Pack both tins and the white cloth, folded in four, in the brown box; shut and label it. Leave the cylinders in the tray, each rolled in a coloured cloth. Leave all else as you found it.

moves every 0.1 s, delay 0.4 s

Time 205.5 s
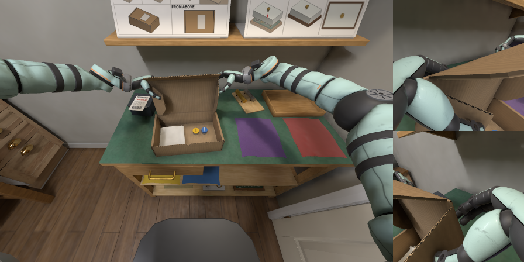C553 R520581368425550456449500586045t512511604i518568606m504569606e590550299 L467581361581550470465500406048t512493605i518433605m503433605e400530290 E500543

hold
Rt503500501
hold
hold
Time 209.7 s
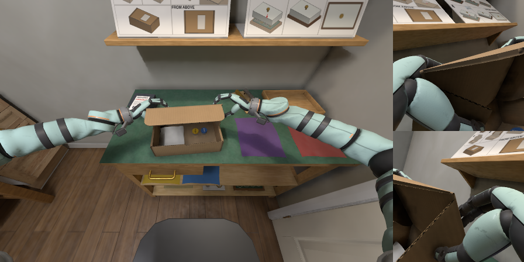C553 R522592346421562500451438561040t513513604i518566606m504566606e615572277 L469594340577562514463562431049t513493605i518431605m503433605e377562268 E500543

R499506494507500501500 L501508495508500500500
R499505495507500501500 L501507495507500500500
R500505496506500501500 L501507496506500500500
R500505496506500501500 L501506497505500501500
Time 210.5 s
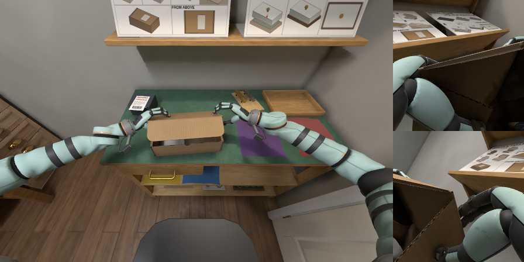C553 R523598342420559514453425546040t512513605i518566606m504566606e614585270 L469600336576559528461575446049t513493605i518431605m503433605e377576262 E500543

hold
hold
R500498500
R505496502t501500500i500501500m500502500
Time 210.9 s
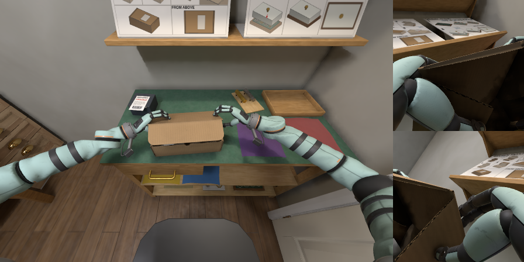C553 R523600341420557518454422541040t512513605i518566606m504566606e613589268 L469602336576557532461578451049t513493605i518431605m503433605e378579260 E500543

R511492505498501499500t501498500i500502500
R515487507495504498500t501496500i500504500m500504500
R515482507492506497500t500497500i500502500m500502500
R510479504490506496500t500495500i500505500m500505500
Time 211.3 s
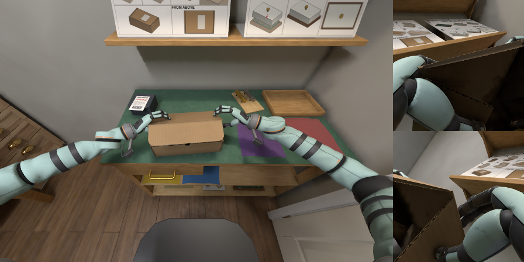C553 R524600342420557518454422541041t512513605i518566606m504566606e614588268 L469602336576557532461578452049t513493605i518431605m503433605e378579260 E500543

R505478501489507495500t500498500i500502500m500502500
R500479496489508495500t500495500i500505500m500505500
R496479492488508495500t500498500i500502500m500502500
R494478491487508495500t500494500i500505500m500505500
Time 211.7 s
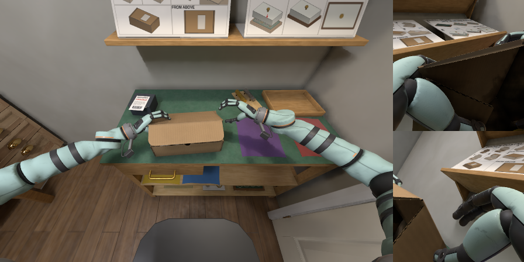C553 R530593344424562517454429553047t513510605i518569606m504569606e619576269 L469602336576557532461578452049t513493605i518431605m503433605e378579260 E500543

R494479492488509494500t500497500i500502500m500502500
R492482492488509494500t500495500i500504500m500505500
R490486491487508495500m500503500
R486491491487508495500t500496500i500504500m500504500
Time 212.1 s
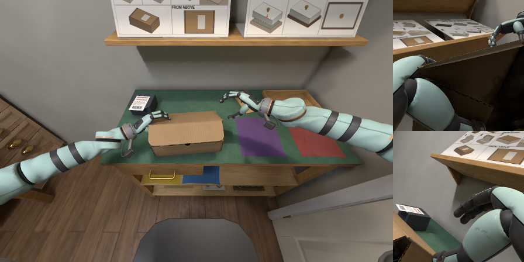C553 R528585342431571513457444571055t513506605i518573606m504573606e622553272 L469602336576557532461578451049t513493605i518431605m503433605e378580260 E500543

R482494491487509494500t500497500
R481496491488509493500i500503500m500502500
R480498491488508493500t500498500i500502500m500502500 L500499499
R479498491488508494500e460464510
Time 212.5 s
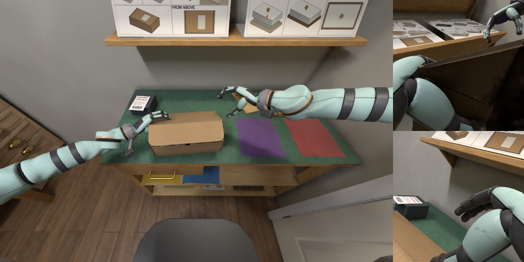C553 R524580338437577508464462585064t513501605i518577606m504578606e615526276 L469602336576557532461578451049t513493605i518431605m503433605e378580260 E500543

R479498491488508494500t500498500i500502500m500502500e459468508
R478499491488508494500e457471506
R478501492489508494500e456475505
R477504493490507495500e459484507
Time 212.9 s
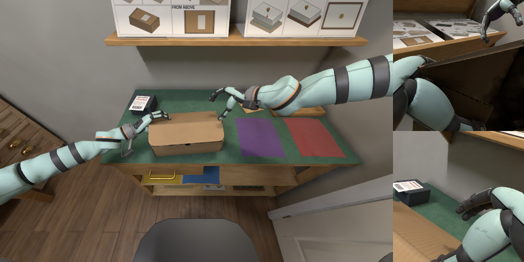C553 R515579335445583501474482595069t513498605i518580606m504580606e600508281 L469602336576557532461578451049t513493605i518431605m503433605e378580260 E500543

R475507494492505497500e463492509
R475511495494504498500e470503513
R477513496495504498500e479511515
R483516495496503498500e488517517
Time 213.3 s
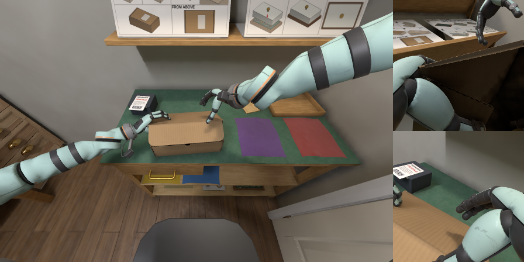C553 R506581331451587492484500599072t513497605i518582606m504581606e582497283 L469602336576557532461578451049t513493605i518431605m503433605e378580260 E500543

R489517496e493517515
R495514497499500500500e498516512
R500511498e502514509
R502505499e502509505
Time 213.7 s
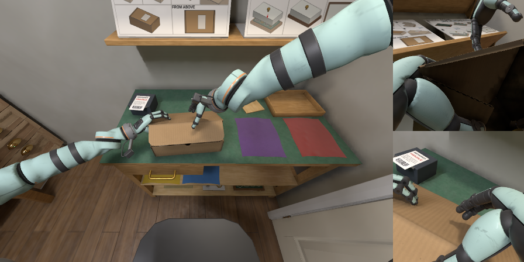C553 R496587329454588487490509599072t513497605i518582606m504581606e572501289 L469602336576557532461578451049t513493605i518431605m503433605e378579260 E500543

R501501498e500503502
Rm499500500e499501501
hold
L501499499
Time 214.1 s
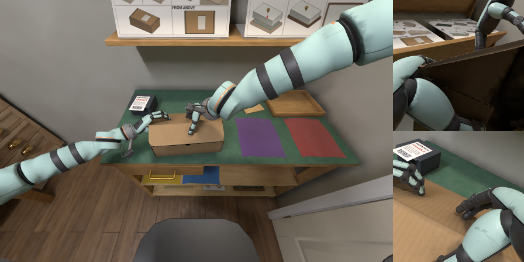C553 R494592329454588486490510599072t513497605i518582606m504582605e572506293 L469602336576557532461578451049t513493605i518431605m503433605e378580260 E500543

Ri500501500
R501500499501500500500i500499500
R501501499503500501500t500501500m500498500
R502502499505500501500t500504501i500498500
R502502499506500501500t500510501i500496501m500497500
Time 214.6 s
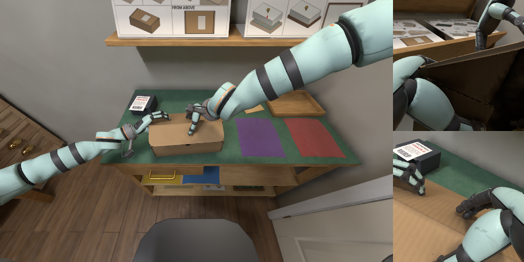C553 R494592329454588487490510599073t513497605i518582606m503583605e572506293 L469602336576557532461578451049t513494605i518432605m503433605e378580260 E500543

R501502499506500501500t501515501i500492501m500495500
R500501499507500501500t501520500i500489501m500493500
R500502499508500501500t500510500i500495500m500496500e508518507
R501502500508501501500t499502499i500501499m500497500
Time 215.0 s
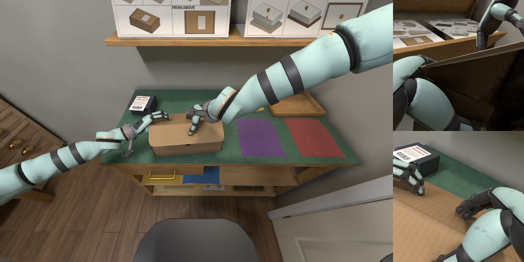C553 R494593329453588493490503599069t513499605i518580606m504581605e575510294 L469602336576557532461578451049t513494605i518432605m503433605e378580260 E500543

R501503501507501501500t499500499i500502499m500497500e508518506
R501502501508500501500t499502499m500497500e508520506 Le500498502
R501502501508500501500t499495499i500502499m500499500e507520506
R501501501508500501500t498496499i500501499m500499500e506520505
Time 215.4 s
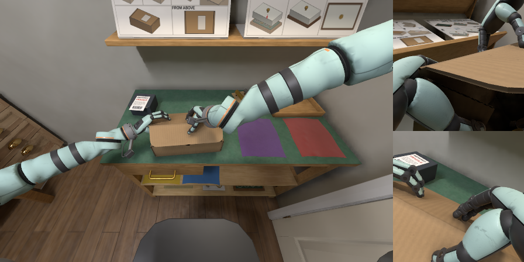C553 R494594329452588503491492599054t514508605i518572606m504578605e578516297 L469602336576557532461578451049t513494605i518432605m503433605e378580260 E500543

R501503500508500501500i500501500
R501502501508500501500t498500500i500498500m500497500e506519504
R501502501508500501500t498506501i500497500m500499500 Li500496500m500496500
R501501501508500501500t499511501i500495500m500498500e506522504
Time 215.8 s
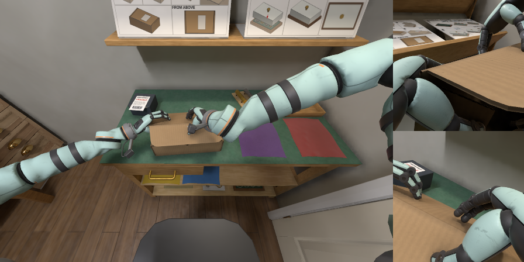C553 R494595330452587512491481598058t514504604i518575605m504575605e581524299 L469602336576557532461578451048t512494605i518433605m503433605e378579260 E500543

R501503501508500500500i500496500 Lt501498500
R501502503507500500500e504519503
R500500502506500501500t499507500i500497500m500498500
R500500500505500501500t499506499i500496500m500497500e503516501 Lt502497500
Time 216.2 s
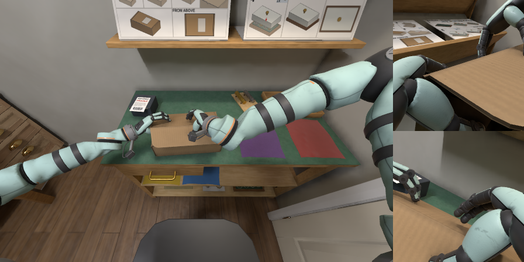C553 R494596331450584522491470595056t515504604i518572605m504574605e583532301 L469603336576557532461578452051t512494604i518431605m503430605e378580261 E500543

R500500499504500501500
R500500500503500501500t499497500i500502500e503513500
R501500500502500500500i500503500e502510500
Rt499496500
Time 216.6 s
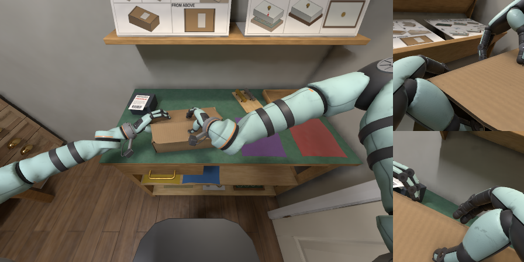C553 R494596331450582529491462592046t514511605i518568605m504572605e585537301 L469602335576557532461578452052t512493604i518429605m503429605e378579260 E500543

Rt498497500
Lt502497500
hold
hold
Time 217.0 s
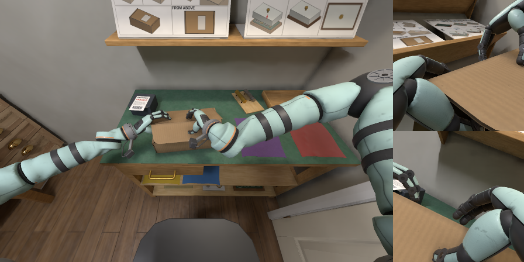C553 R494597332450581531491459591048t514509605i518569605m504570605e586541301 L469602336576557532461578451051t513493604i518429605m503429605e378579260 E500543

Rt498500500 L494497499
Rt498501500 L485496498
L477495498
L472493499500500501500t500499500i500499500m500499500
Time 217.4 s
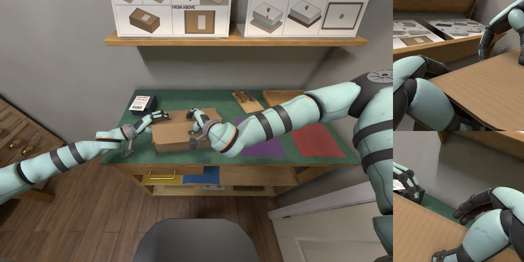C553 R494597332450581531491459591050t513507605i518569605m504570605e586541301 L469602336576557532461578452051t513492604i518429605m503429605e378579260 E500543

Rt498502500 L475492503500501504500
L481492508501503507500t499502500i500498500m500498500
R501500500 L487491512502504510500t499503500i500498500
Rt498503499 L492489516503505513500
